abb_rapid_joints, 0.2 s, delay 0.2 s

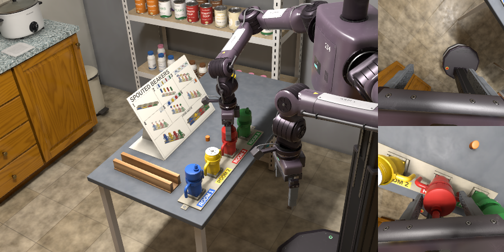R joints 67 55 -91 107 -74 -19 152, 402 -226 116, 0 0 -100, -21 -98 0, 73. L joints 145 75 -142 133 -83 10 143, 342 311 299, 0 0 -100, 0 -100 0, 110. Torso joints 891. Base. Camera 656 1202 1183, -6 -81 -58, -99 12 -8
T_ROB_R: MoveAbsJ [66.6,54.5,-90.7,107.2,-74.3,-18.5,152.3], vmax, fine, tool0;
T_ROB_R: g_MoveTo 72.8;
T_ROB_L: MoveAbsJ [144.6,75.0,-142.2,132.9,-82.7,9.8,142.5], vmax, fine, tool0;
T_ROB_L: g_MoveTo 110.0;
Set_torso [890.5];
Set_base [0.0,0.0,0.0];

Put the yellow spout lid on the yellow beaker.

T_ROB_R: MoveAbsJ [66.5,54.4,-90.7,107.3,-74.4,-18.7,153.0], vmax, fine, tool0;
Set_base [-0.1,0.0,0.0];
